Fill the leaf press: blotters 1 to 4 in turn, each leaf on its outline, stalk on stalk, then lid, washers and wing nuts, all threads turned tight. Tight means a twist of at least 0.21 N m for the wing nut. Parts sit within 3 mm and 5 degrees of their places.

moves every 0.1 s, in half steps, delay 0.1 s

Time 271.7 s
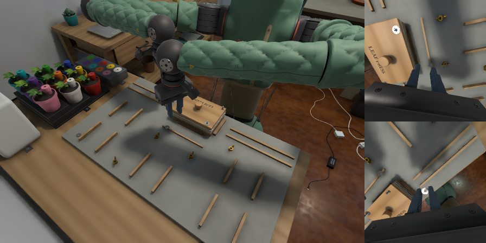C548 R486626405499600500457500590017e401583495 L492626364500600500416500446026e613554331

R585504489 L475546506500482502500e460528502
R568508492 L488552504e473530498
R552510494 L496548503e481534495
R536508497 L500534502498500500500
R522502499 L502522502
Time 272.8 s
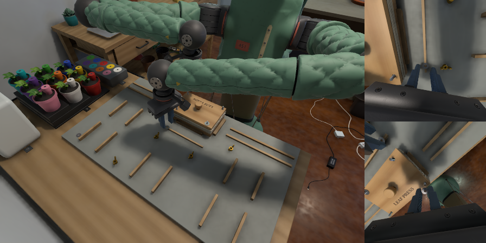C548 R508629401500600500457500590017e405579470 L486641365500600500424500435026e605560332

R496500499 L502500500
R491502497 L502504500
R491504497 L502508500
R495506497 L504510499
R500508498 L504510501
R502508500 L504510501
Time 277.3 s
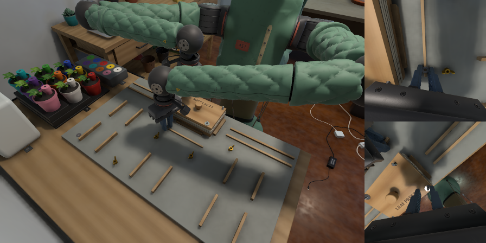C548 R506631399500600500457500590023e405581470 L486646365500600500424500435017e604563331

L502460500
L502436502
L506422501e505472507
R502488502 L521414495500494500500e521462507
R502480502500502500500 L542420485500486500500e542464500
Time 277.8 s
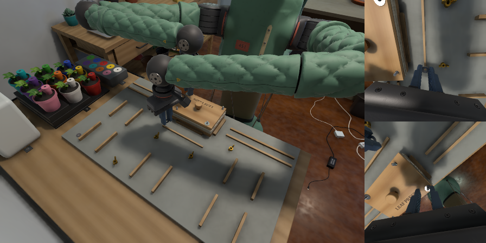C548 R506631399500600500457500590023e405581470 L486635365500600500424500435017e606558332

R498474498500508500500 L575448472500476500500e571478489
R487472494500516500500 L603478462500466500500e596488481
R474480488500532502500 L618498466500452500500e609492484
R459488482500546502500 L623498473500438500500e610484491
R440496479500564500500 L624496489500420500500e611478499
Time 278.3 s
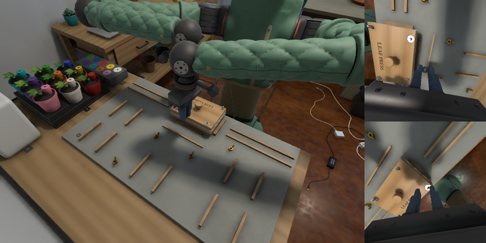C548 R504626398500600500468500595023e404579473 L506624358500600500442499418017e627549330

R429496474498578500500 L618496504502408500500e602474507
R414496467498596500500 L614496517502398500500e597470514
R407496461500604500503 L603498525502396500500e582466520
R399498461500610500500 L587498537500394498500e562462523
R397498459500614502500 L566498551500396498500e538458525
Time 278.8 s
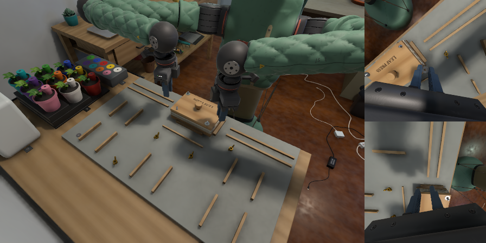C548 R484626390501600500540500592023e402581485 L535624359499600500520500402017e656540333

R397496461500614502500 L522498565502412500500e489458522
R399496459498614502500 L484500571502432500500e448460518
R397498459498612502500 L469510561500454500500
R397498459500614500500e500498502 L474520544500472500500
R399494459500614500500 L489520522
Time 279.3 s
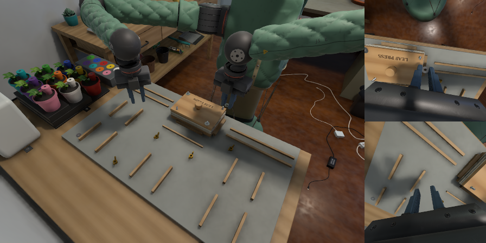C548 R456626380500600500599500514026e401582492 L539625374500600500579500439017e654528339

R403494458498612502500 L501512506502496500500
R403496458498614502500 L504504501
R401498460500612502500e503498477
R401508460500612502500e503496477
R405520462498608502500e502504473
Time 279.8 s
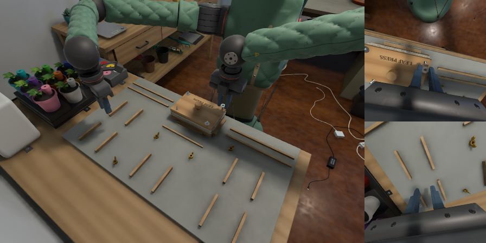C548 R427626368500600501555500417026e401581490 L538629377500600500583500444017e650529339

R412538465498600502500e502512471
R424552469498586500500e501516469
R442556474500568500500e502518471
R455550481498554502500e501518469
R470538488498536502500e502512473
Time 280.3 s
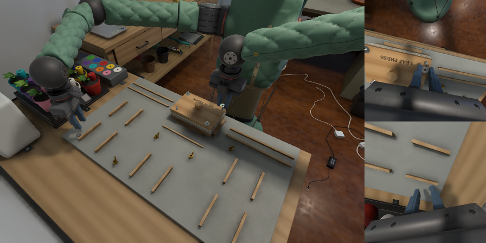C548 R407637360501600500485500401026e401584487 L538629377500600500583500444017e650529339

R483522493498522502500e501512482
R493506497500510500500e502508484
hold
hold
hold
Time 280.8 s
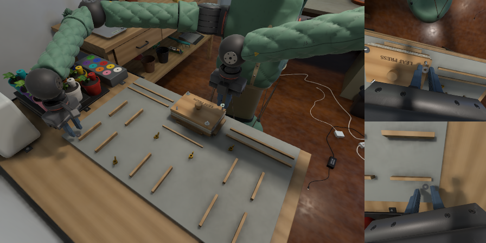C548 R402643358500600500467500406026e401585485 L538629377500600500583500444017e650528339

hold
R502500500 L505500505
R504504499 L510502511
R504506499 L510504511
R504508499 L507506507
R504510499 L503508504
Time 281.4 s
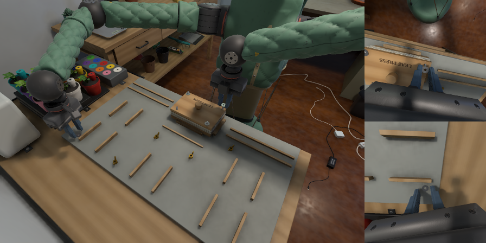C548 R403645358500600500467500406026e401586485 L539630378500600500583500444017e650529339

R504510501 L502510502
R504506501 L502512502
R502504502 L502512502
L502512502
R502500502 L502510502
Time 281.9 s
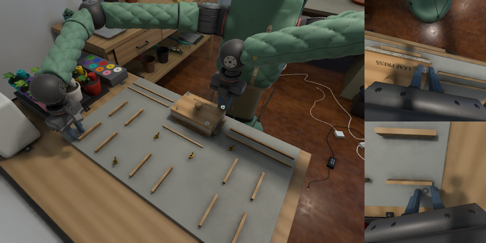C548 R403648358500600500467500406026e401587484 L539633378500600500583500444017e649530338

hold
hold
R502496500500500500489 L504498499498500502509
hold
L502498502500500500500
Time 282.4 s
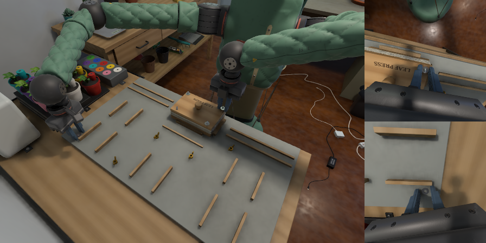C548 R403648358500600500467500406026e401587484 L539635378500600500583500444017e648531338

hold
hold
hold
L500484498e494498501
L495470497e497492505
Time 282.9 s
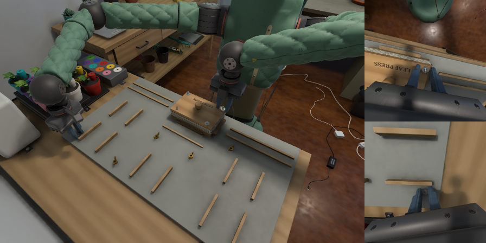C548 R403648358500600500467500406016e401587484 L539634378500600500583500444026e648531338

L483456493500496500500
R502494502 L471454484500494500500
R502480502 L456468476500490500500
R502462502 L443486470500488500500
R502436502 L428496462500486500500e432512494
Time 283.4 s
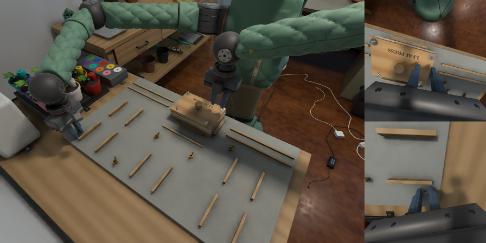C548 R403646358500600500467500406016e401587484 L531626374500600500586500448026e646528340

R503418504 L416496456500484502500e423512498
R500406514500496502500 L408498453498482502500
R499406531500488502500e502472514 L405498450498482500500
R504436564500470500500 L403498450498482500500
R518472590500454500500 L405496450498482502500e409528502
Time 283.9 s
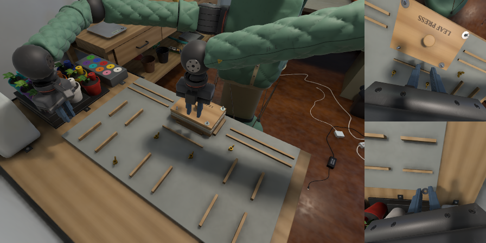C548 R402625362499600500473500404016e402581487 L508626362501600500592499462026e628530340

R556494587500446500500 L404496452500482502500e410530504
R595496565500442500500 L403496450500480502503e406534506
R619498541502442500500 L405498448498480502500e404536510
R628498531502446500500 L405500446498482502500e401542513
R628498527502448500500 L405498448498482500500e399546515
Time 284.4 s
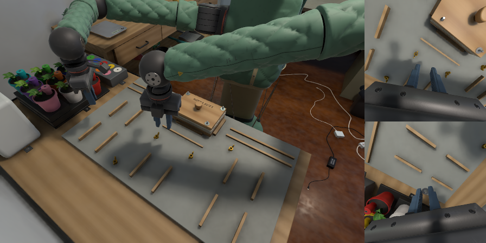C548 R422624379499600500522500402016e400583503 L482626349500600500598500478029e607535342

R627498525502450498500 L406498452498482500500e398548520
R631498521500450498500 L404504452498482502500e396554522
R630498515500454498500 L408514451498482502500e396564524
R632496506500458500500 L416532454498482500500e398576524
R629498497502462500500 L430546462498486500500e409576524
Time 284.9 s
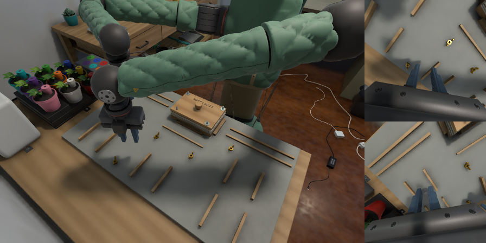C548 R454624385499600499561500421016e401581499 L457628336500600500600500494029e584545347

R629498484502466500500 L445552470498490502500e420574520
R626498477500472498500 L458548478498492502500e434568518
R621496473500478498500 L472538486500494502500e448560514
R603498474500482498500 L485520492
R578510480500486500500 L493508497498498500500
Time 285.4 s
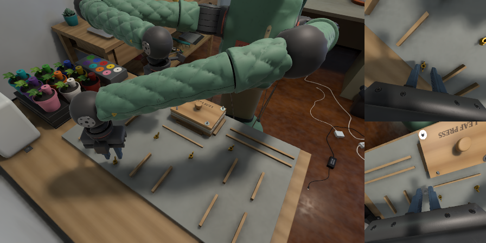C548 R485624379499600500579500439016e404575477 L444640329500600501600500502029e568558352

R553520488500490500500
R525518494
R512512498
hold
hold
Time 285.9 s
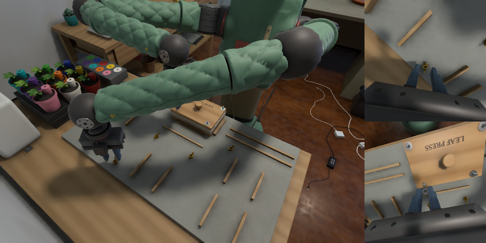C548 R494629377500600500583500444016e407575466 L444641329500600500600500503029e566560352

hold
hold
hold
R505500507 L504500499500496502500
R508502511e497504505 L504504499500492502500
R508506511e497504505 L504508499500492500500
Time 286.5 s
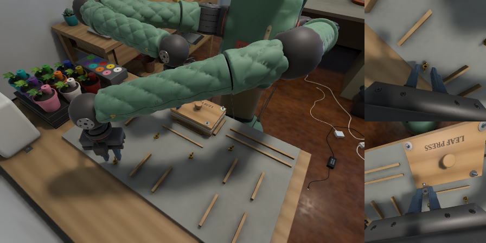C548 R494629377500600500583500444016e407575466 L444641329500600500600500504029e567560352

R507506509 L504510499
R505508505 L504512499500498500500
R504508501 L504512499
R502510502 L502512502
R502512502 L502510502
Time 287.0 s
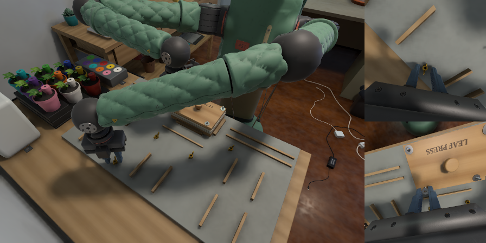C548 R495631379500600500583500444016e407575467 L444645329500600500600500508029e567561352

R502512502 L502508502
R502510502
L504500501
hold
hold
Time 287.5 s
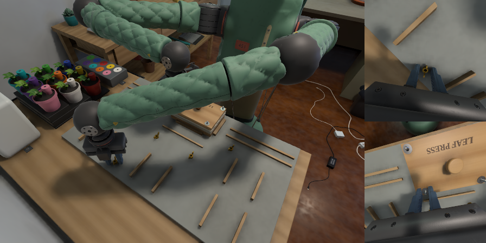C548 R495635379500600500583500444016e406577467 L444647329500600500600500508029e566563351

R504496499500500500509 L502496500500500500472
hold
L502496502
R502498502
hold
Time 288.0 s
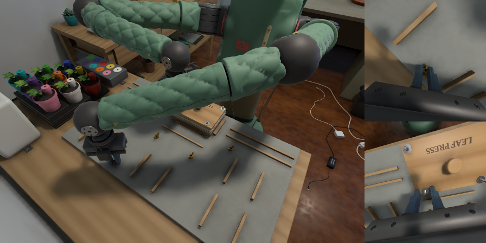C548 R495635379500600500583500444025e406577466 L444647329500600500600500508013e566563351

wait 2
L502482502
L502464502
L504440501e488492512
L506422501e490482514
L514408498e500476510
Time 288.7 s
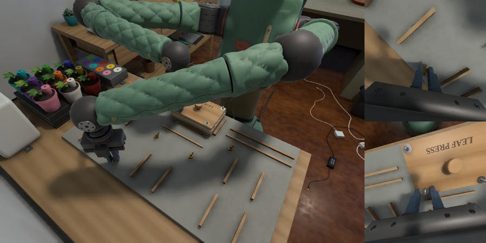C548 R495635379500600500583500444025e406577467 L444641329500600500600500508013e567560352

L528408496500502500500e512472502
L563438486500506500500e546472481
L596472481500508500500e575476460
L616492476502508500500e594484451
L620496480502510500500e596484455
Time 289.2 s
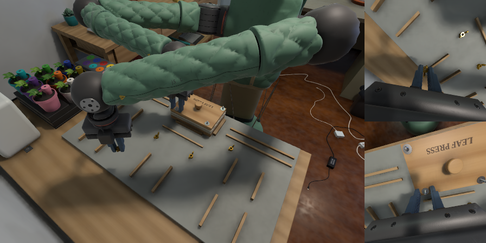C548 R495635379500600500583500444025e406577466 L456624326500600499600500504013e580547348

L622498488500512500500e599486459
L621498496500514500500e598488465
L624498503500516498500e603488470
R502494500 L623498512502516498500e599492475
R504482497 L620498520502516500500e600492479
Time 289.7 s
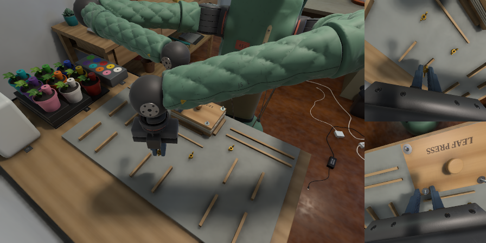C548 R495635379500600500583500444025e406577467 L486624323499600499600501493013e610539339

R505470493 L619498526502518500500
R507458483 L622498530500520498500
R512456470 L620496532500520498500e600500491
R515470453 L616498533502520500500e598500495
R519486438 L618498533502520500500e603504499
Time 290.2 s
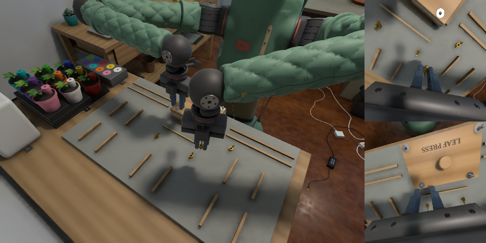C548 R497627374500600500583500444025e409573461 L520624330500600499597500475013e645534336

R523496424e529492427 L619498535500520500500e605508500
R525498413500502500503 L617498539500520498500e604510504
R528504405 L612496548502520498500e596510508
R528516407 L598498560502522498500e582512510
R526532415 L566498575500522500500e552506508
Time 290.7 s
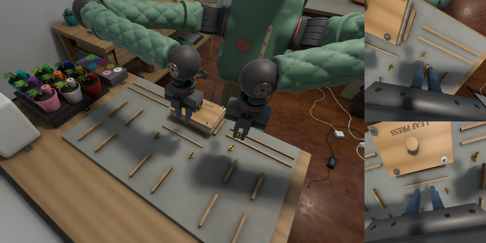C548 R502626355500600501582500443028e415571446 L547624339500600500592500460013e669535338

R521544426 L533498582500518500500e517500506
R515550441 L509500573502514498500e492498499
R511552454 L500502557502510498500e483500496
R508538471 L499504533500506500500
R506524483 L498504516
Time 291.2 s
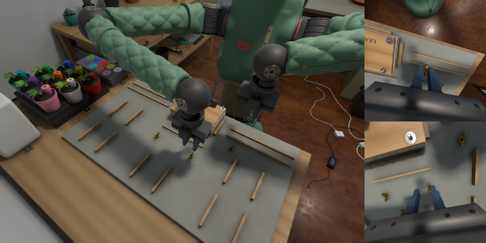C548 R507638336500600501582500443028e423576430 L556625356500600500584500446013e676533340

R505508493
L501498504
hold
R500496502
hold
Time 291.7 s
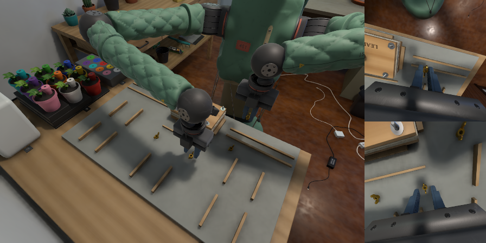C548 R507641334500600500582500443028e424577428 L556626358500600500584500446013e675533340

hold
hold
hold
R498496502 L498498502
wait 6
R503506504500502500500
R503514504
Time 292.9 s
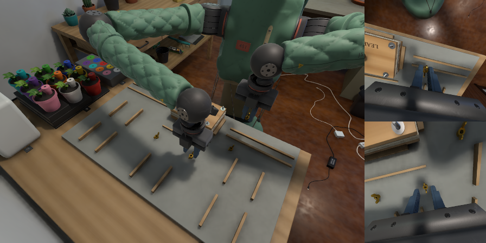C548 R507641334500600500582500443028e424577428 L556626358500600500584500446013e675533340

R503520504500502500500
R500520502
R500518502
R500512502
R502504502
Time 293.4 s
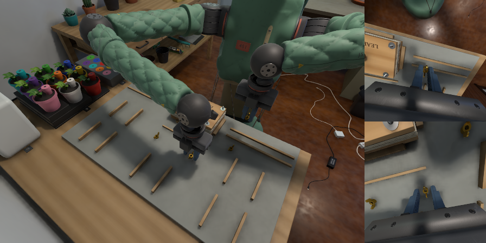C548 R507646334500600500581500442028e424580428 L556626358500600500584500446013e675533340

hold
R502498502498500500471
hold
hold
hold
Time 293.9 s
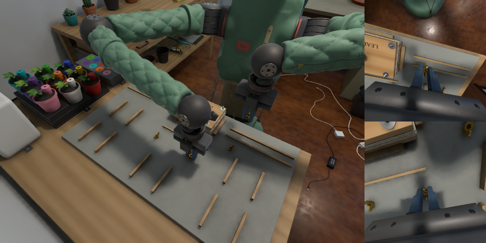C548 R507647334500600500581500442013e424581428 L556626358500600500584500446013e675533340

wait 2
R499480506500496500500
R498458510500488500500e502482502 L497498505
R497426521500476500500 L492496511
R495410531500464500500 L488496516
R490412544500450500500 L485498519
